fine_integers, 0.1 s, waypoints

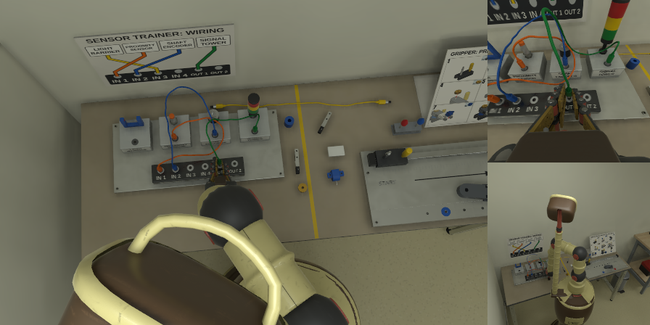R 409 326 94, 68 30 -67, 38 -92 -2, 14. Camera 77 146 1485, 25 8 -96, 30 -95 0
40879,32567,9407,-26687,-5244,-11879,1356

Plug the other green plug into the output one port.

40981,32574,9310,-26883,-5275,-11431,0
